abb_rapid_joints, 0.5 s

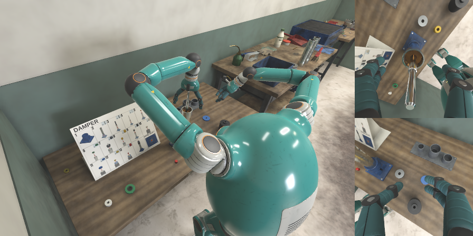R joints 72 85 -56 121 -91 53 -80, 488 -207 247, 39 41 -82, 71 -70 -1, 44, tips 0 -31 146, 12 30 147, -12 30 147. L joints 117 51 -79 104 -70 89 -60, 423 60 328, 1 1 -100, -73 -68 -1, 121, tips 0 70 146, 12 -68 147, -12 -69 147. Torso joints 463. Base. Camera -243 507 921, 65 -38 -66, -47 -88 5
T_ROB_R: MoveAbsJ [72.4,85.5,-55.8,120.9,-91.4,52.6,-79.8], vmax, fine, tool0;
T_ROB_R: g_MoveTo 44.4;
T_ROB_R: Set_thumb [0.0,-31.3,145.6];
T_ROB_R: Set_index [11.5,30.2,146.9];
T_ROB_R: Set_middle [-11.5,30.2,146.8];
T_ROB_L: MoveAbsJ [117.4,51.2,-78.7,103.6,-70.1,89.5,-59.7], vmax, fine, tool0;
T_ROB_L: g_MoveTo 121.1;
T_ROB_L: Set_thumb [0.0,69.7,146.0];
T_ROB_L: Set_index [11.5,-68.2,146.9];
T_ROB_L: Set_middle [-11.5,-68.8,147.0];
Set_torso [463.1];
Set_base [0.0,0.0,0.0];

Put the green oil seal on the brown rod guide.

T_ROB_R: MoveAbsJ [72.5,85.3,-55.8,120.9,-91.6,52.8,-79.6], vmax, fine, tool0;
T_ROB_R: g_MoveTo 44.6;
T_ROB_R: Set_thumb [0.0,-31.4,145.5];
T_ROB_R: Set_index [11.5,30.9,146.7];
T_ROB_R: Set_middle [-11.5,30.8,146.6];
T_ROB_L: MoveAbsJ [123.9,54.0,-76.0,97.8,-63.4,97.1,-61.3], vmax, fine, tool0;
T_ROB_L: g_MoveTo 86.8;
T_ROB_L: Set_thumb [0.0,55.1,146.0];
T_ROB_L: Set_index [11.5,-46.6,146.8];
T_ROB_L: Set_middle [-11.5,-47.3,146.9];
